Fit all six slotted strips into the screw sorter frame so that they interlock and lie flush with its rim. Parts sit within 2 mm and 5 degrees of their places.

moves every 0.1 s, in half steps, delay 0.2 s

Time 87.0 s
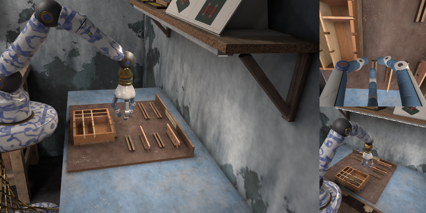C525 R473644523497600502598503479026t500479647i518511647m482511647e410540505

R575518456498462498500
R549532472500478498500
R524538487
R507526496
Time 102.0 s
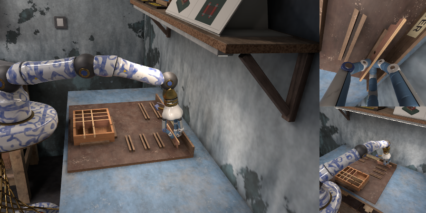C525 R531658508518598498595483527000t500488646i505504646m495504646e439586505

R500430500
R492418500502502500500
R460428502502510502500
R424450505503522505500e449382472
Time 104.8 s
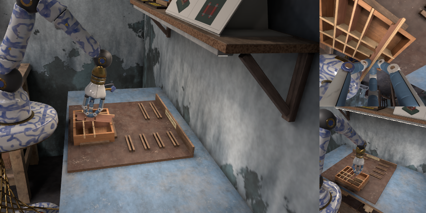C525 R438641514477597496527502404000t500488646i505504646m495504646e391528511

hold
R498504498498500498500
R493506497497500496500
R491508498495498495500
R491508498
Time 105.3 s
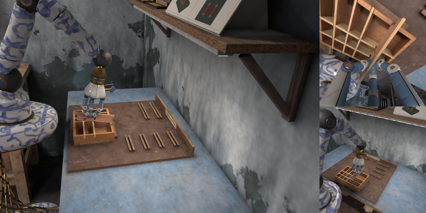C525 R437642514478597495527501404000t500488646i505504646m495504646e391528511

R496514499498500498500
R498520498498500500500
R498522500498500502500
R498520500499500504500
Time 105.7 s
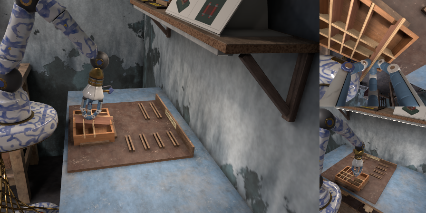C525 R436644514480598492528498404000t500488646i505504646m495504646e390528512

R500514500e515506493
R502508500500500498500
R502508500503500493500i472483473
R500508500502500491500
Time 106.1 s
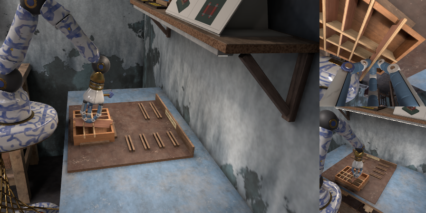C525 R436648514478597491528498404000t500488646i505504646m495504646e394529512

R498508498502500489500
R498510498503500487500
R498510498505500487500
R498510498505500485500
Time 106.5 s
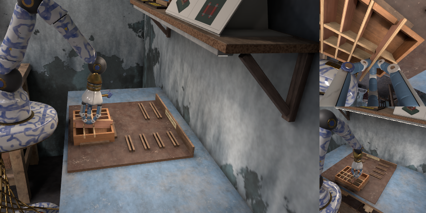C525 R436650514484598493528497404000t500488646i504504646m495504646e392529511

R496512499503500485500
R495512497503500487500
R497508496502500491500
hold
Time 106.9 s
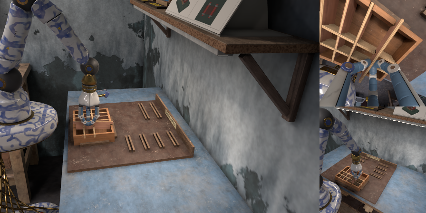C525 R435652514495600496528498404000t500488646i505504646m495504646e388527511

hold
hold
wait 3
R500500500502502500500
R500502500
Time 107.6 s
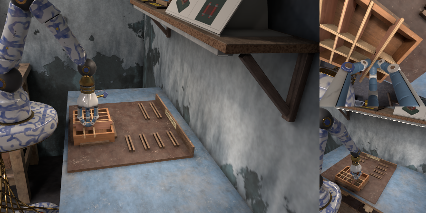C525 R435653513498600497528498404000t500488646i505504646m495504646e387526510

R500506500502500500500
R500508500t500520488i477486481m522486481
R502506500t500507497i492495495m508495495
Rt500499500i501500500m499500500
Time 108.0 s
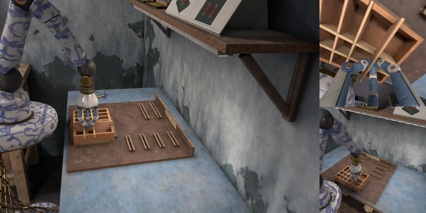C525 R435653513498600498527499404000t500488646i505504646m495504646e387526510

R500502500t500499500i501500500m499500500
Rt500499500i501500500m499501500
Rt500499499i501501499m499501499
Rt500495499i506503499m495503499
Rt500490499i510505500m490505500
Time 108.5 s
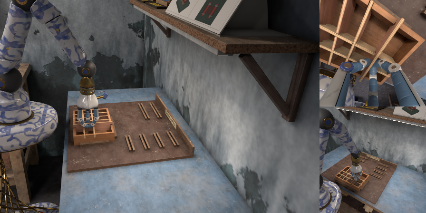C525 R435654513498600498527499404005t500485647i507505647m493505647e388527510

Rt500492500i510504501
Rt500497500i507503501m493503501
R500496500t500502500
R500480500m497501501
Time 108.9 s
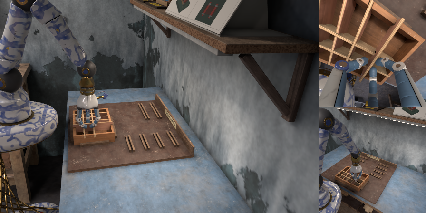C525 R435654513498600498527499404022t500477646i515509646m485509646e388527510

R501464504502500500500
R505468515508500500500m499500500
R509484523514500499500
R508502519512498500500
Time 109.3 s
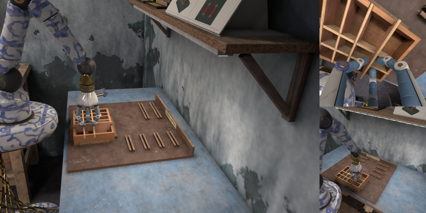C525 R435651513498600498527499404025t500479646i518510647m482511647e384525510

R504514507
R500522502
R500522500
R500522500
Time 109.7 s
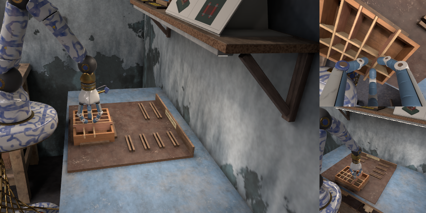C525 R436650517498600506528506404025t500479646i518510646m482510646e385526509

R500522498
Ri502500501
R498508500
hold
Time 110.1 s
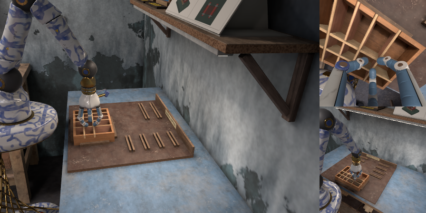C525 R436654517499600506528506404024t500479646i517510646m482510646e389527509

Ri502502502m499502502
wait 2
R500480500i502502502m498503502
R505450497
R518420480499502494500i500501500m499501500
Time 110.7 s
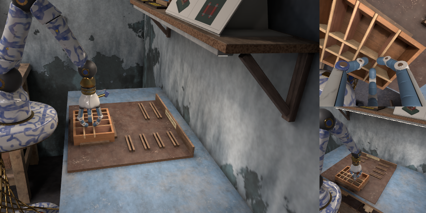C525 R436654517499600506528506404024t500479646i517510646m483509646e388527509

R535406462495502487500i499499499m500499499
R548406447491500475500i499499499
R560412435487500466500
R563418430483500458500
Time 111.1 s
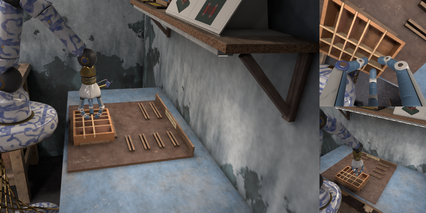C525 R439642514502600505527504404027t500479646i519511647m481512647e377523509

R563420430483502455500
R562422432482502453500
R562422432480502453500
R562422432480502453500
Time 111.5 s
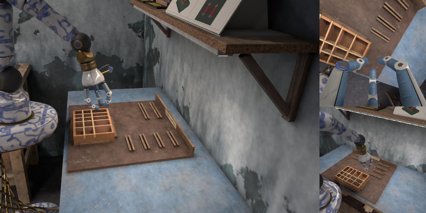C525 R454621499531595494525485404026t500479646i518511647m481511647e364521510

R563422430482502451500
R563422430483500457500
R562424432484500462500
R550440445488500472500
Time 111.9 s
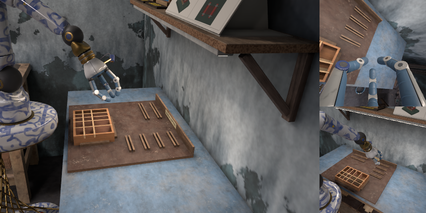C525 R468604484561577482516466407026t500479646i518511647m481511647e358521510

R537456460492500481500
R520476478
hold
R500500500500502498500
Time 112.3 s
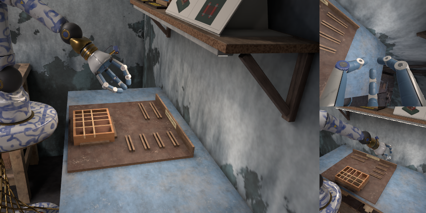C525 R479590472575562476508456411026t500479646i518511647m481511647e360521509

R500500500
hold
hold
hold
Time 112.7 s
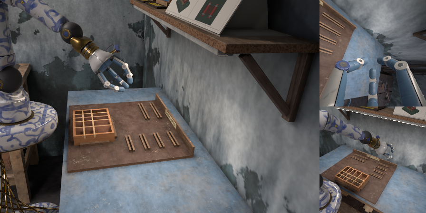C525 R479589471576561475506455411026t500479646i518511647m481511647e360521509

hold
hold
hold
hold
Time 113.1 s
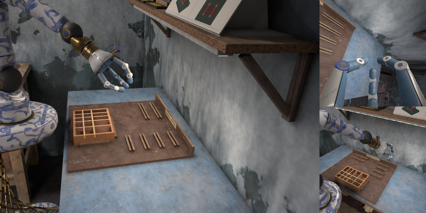C525 R479589471576560475506455411026t500479646i518511647m481511647e360521509

hold
hold
hold
hold
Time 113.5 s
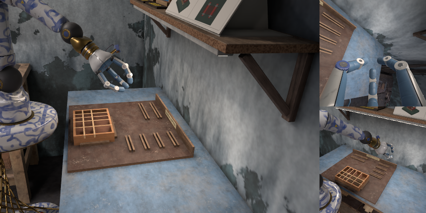C525 R479589471576560475506455411026t500479646i518511647m481511647e360521509

done
